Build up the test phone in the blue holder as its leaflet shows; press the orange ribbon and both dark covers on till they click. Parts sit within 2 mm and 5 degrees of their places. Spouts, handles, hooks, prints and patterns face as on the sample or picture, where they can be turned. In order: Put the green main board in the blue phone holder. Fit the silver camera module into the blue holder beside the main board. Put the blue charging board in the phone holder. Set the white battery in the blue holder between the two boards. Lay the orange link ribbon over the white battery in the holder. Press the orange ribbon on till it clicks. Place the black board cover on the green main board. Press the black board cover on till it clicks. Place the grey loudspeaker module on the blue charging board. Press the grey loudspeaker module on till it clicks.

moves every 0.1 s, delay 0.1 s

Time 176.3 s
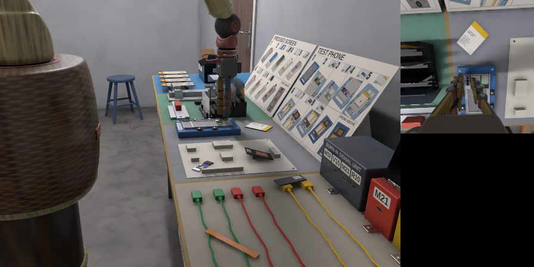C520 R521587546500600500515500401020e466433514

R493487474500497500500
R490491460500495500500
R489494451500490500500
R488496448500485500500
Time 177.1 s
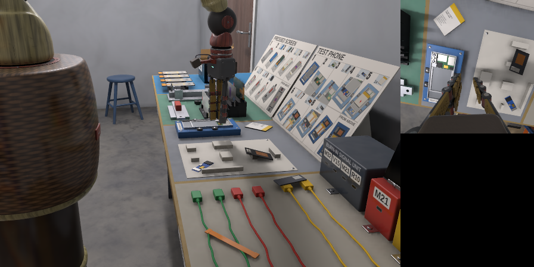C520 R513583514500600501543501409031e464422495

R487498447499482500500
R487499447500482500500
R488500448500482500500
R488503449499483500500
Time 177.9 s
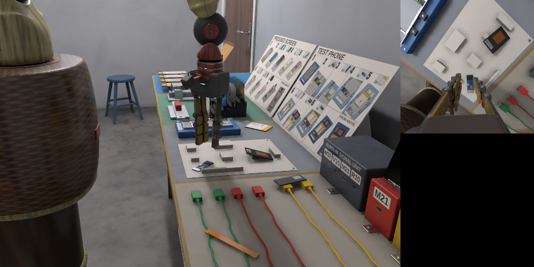C520 R504586472500600501578501438032e464420470

R499508497
hold
hold
hold
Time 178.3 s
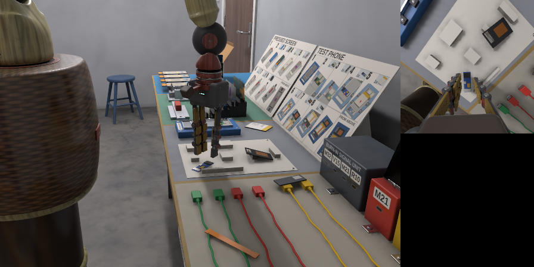C520 R504590470500600500579501439031e466423469

R500504499
R500510499
R500513499
R500513499
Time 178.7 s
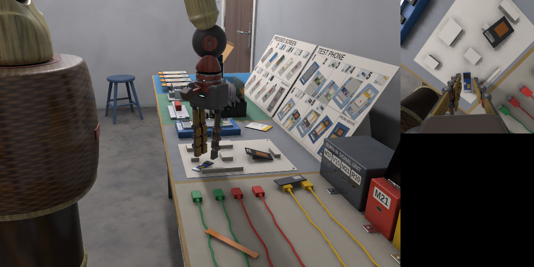C520 R504592470500600500579500439032e468425469

R499511499
R499508499
hold
R498501500
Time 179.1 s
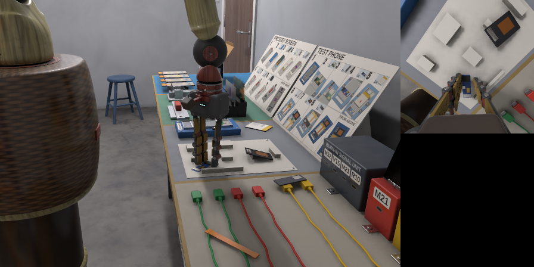C520 R504597469500600500579500439031e470429469

hold
hold
R498501500500500500490
R498501500500500500490
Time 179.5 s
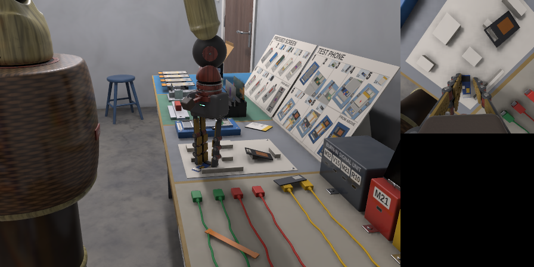C520 R504597469500600500579500439031e470429469

R498501500500500500490
hold
hold
R498501500500500500490
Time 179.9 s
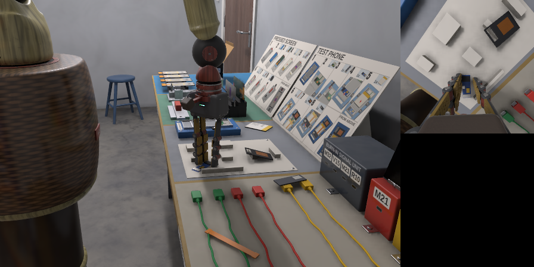C520 R504597469500600500579500439027e470429469

R499501499500500500493
hold
hold
R498501499500500500495
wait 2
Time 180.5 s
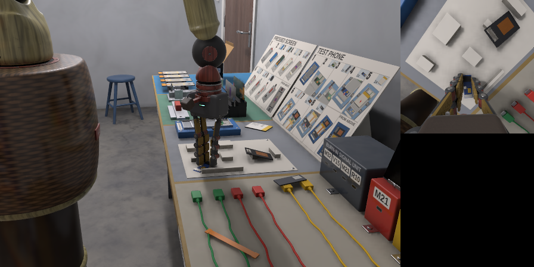C520 R504597469500600500579500439021e470429469

R498494500
R498485500
R499470501500499500500
R498461505500496500500
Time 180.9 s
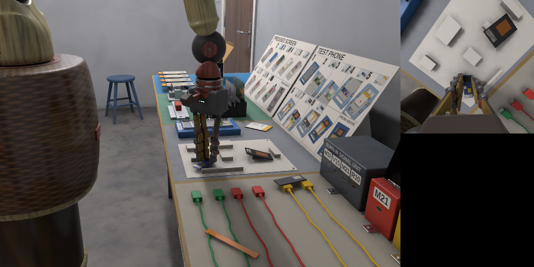C520 R504594470500600500579500439021e469427469

R494468523500490500500
R489483542500485501500
R487493553500482501500
R487497555501480501500
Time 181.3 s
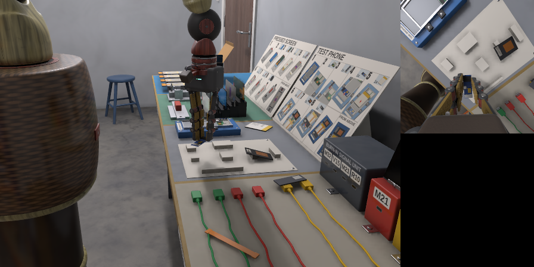C520 R501583482500600499588499453021e461417475

R486499554501480500500
R486499553501480500500
R486498553501479500500
R486499554502479501500
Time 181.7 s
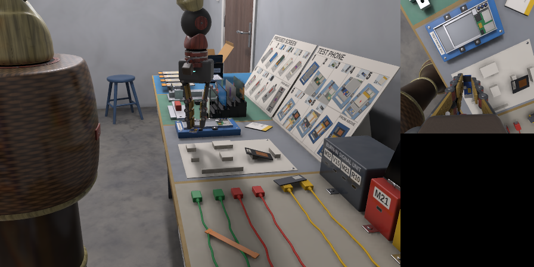C520 R496583505501600499598499481021e457417491

R486500554502480501500
R487501552501482500500
R488502547501486500500
R489505541501491500500
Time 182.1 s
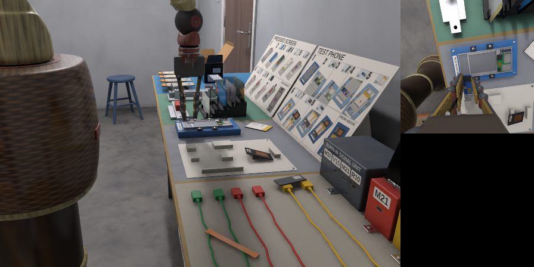C520 R490583528501600499600500508021e453418505

R493508528
R496509515
R499506505
hold
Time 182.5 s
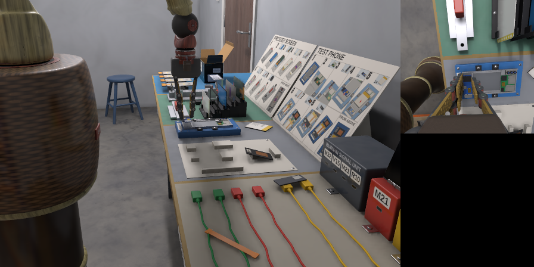C520 R488587539500600499599500514021e452422513

hold
hold
R499502499
R499505499
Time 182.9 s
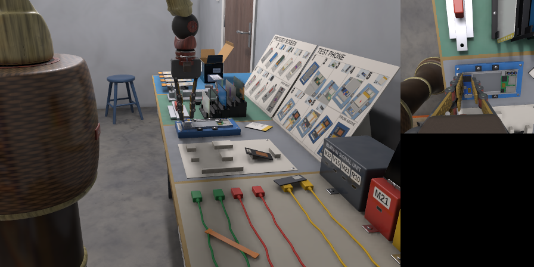C520 R488587539500600500599500514021e452422513

R499506499
R500504499
R499502499
hold
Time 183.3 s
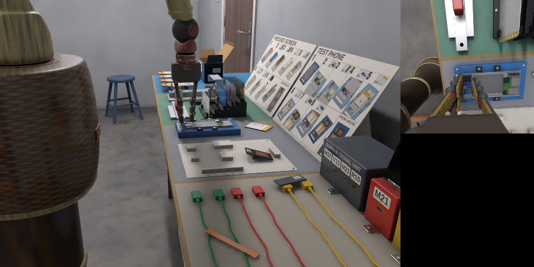C520 R488590539500600500599500514021e453425514

R499498499
Re508500503
hold
hold
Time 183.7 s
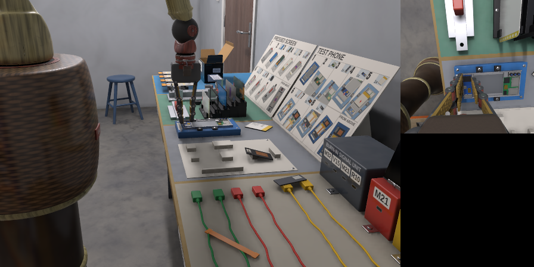C520 R488590539500600500599500514021e454425515

R499499499500500501510
hold
hold
hold
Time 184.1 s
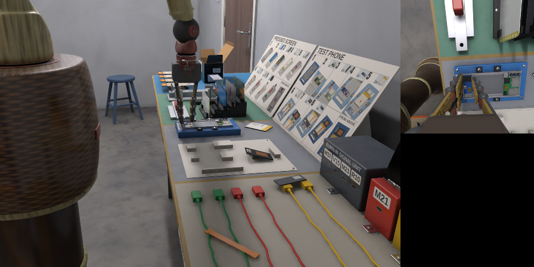C520 R488590539499600500599501514025e454425515

hold
hold
R499497499
R499494499
R499490499
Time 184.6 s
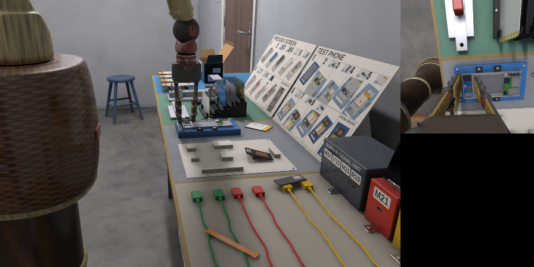C520 R488590539500600500599501514031e454425515

R499492499
hold
hold
R500498499
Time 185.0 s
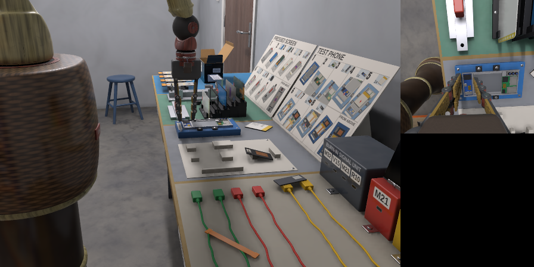C520 R488588539500600500599500514031e453423514

hold
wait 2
R499498498
hold
R499498499
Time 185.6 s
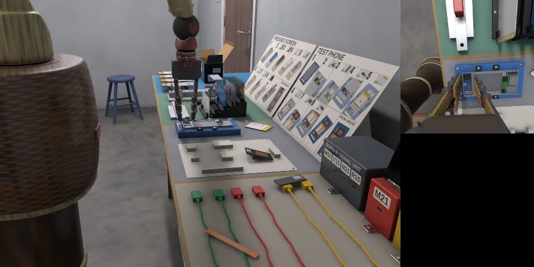C520 R488588538500600500599501514031e453423514

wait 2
R503492499500500499540
R509487500500500499540
R522486502501503500540
R534490503500507500540
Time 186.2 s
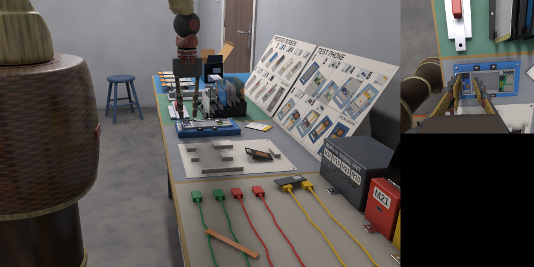C520 R490585539500600500599500514031e453421513

R544493504500513500540
R549495505500518500540
R550497505500521500540
R550498505500521499540
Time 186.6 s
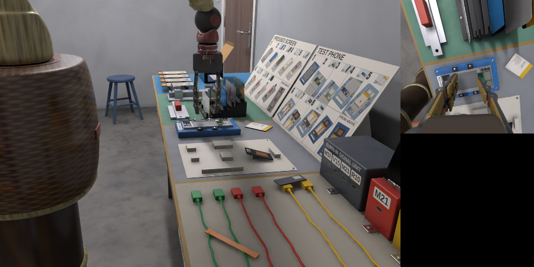C520 R508583541500600500600500496054e460425511

R549498505500521499533
R549498504500521499500
R549500505500521499500
R548503505500520499500
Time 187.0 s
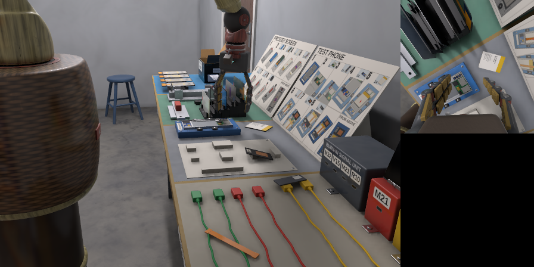C520 R529583543499600500594501465090e469433511

R541509504500515499500
R532513503501510499500
R518514501501505499500
R507512499
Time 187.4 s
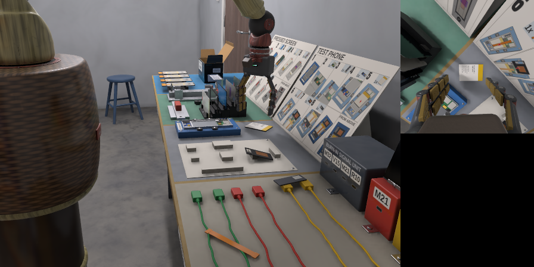C520 R548587546499600500583501444096e478446512

R500506499500500498500
hold
R499498500
hold
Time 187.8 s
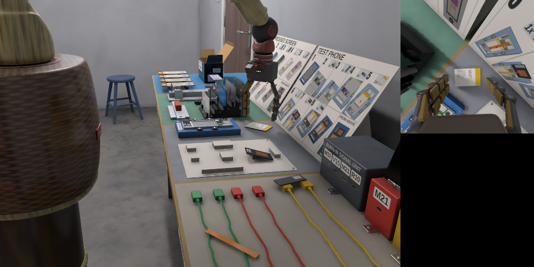C520 R550590546500600500582500442096e479449512

hold
R499503498
R499508498
R499513498
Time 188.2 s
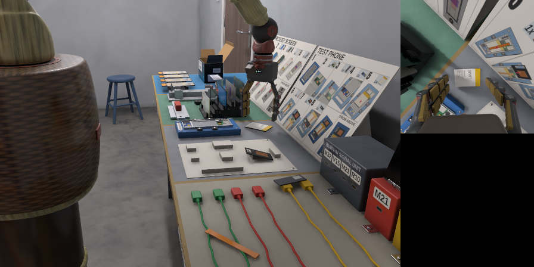C520 R550591546500600500582500442096e480450512

R500513498
R499511498
R499507499
hold
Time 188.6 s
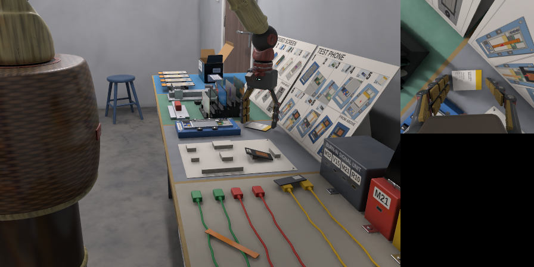C520 R550597545500600500582500442096e481455512

hold
hold
hold
R499499499500500500478
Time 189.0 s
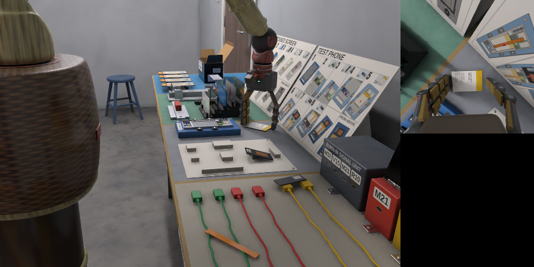C520 R550598545500600500582500442096e481455513

hold
hold
hold
hold
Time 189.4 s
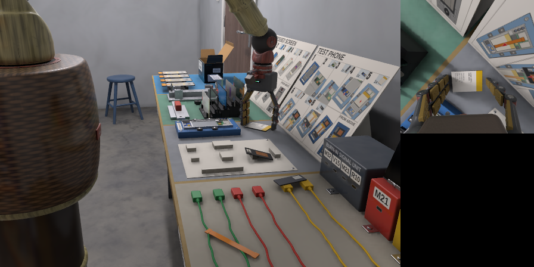C520 R550599545500600500582500442096e481456513

hold
hold
hold
hold
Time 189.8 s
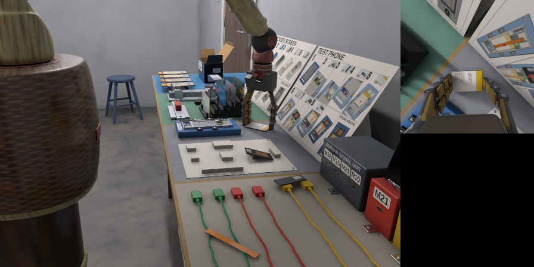C520 R550598546500600500582500443080e481455513

hold
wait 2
R499493499
R499485499
R499473499500499500500
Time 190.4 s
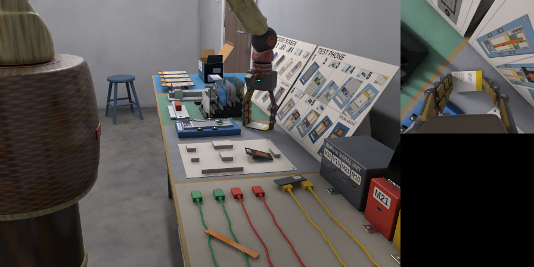C520 R550597545500600500582500442079e481455513

R496466499500496500500
R484467496500489500500
R469475493500482501500
R457485491500478501500
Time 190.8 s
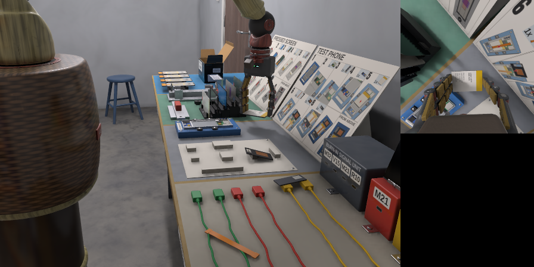C520 R546585545501600500588499452079e477444511

R453492490500476500500
R451497490500475500500
R451498491500476501500
R451500490500477501500
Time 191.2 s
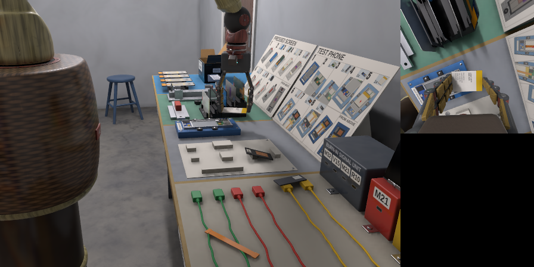C520 R526583541501600500599499486079e468432510

R453502490500478501500
R459505491500484501500
R467507493500491501500
R479510495500496501500
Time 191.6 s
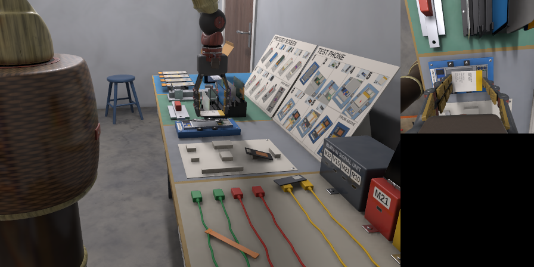C520 R507585537501600500599499514079e461425510

R490510497
R496506499
hold
R499498499
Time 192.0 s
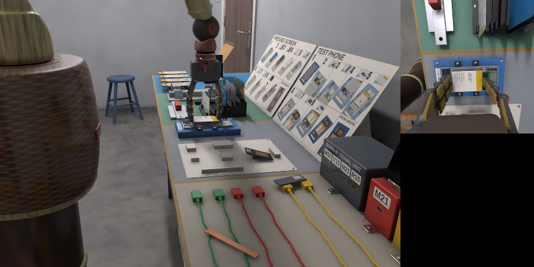C520 R503589537500600500599500516079e460427511

hold
hold
R499501499
R499504499
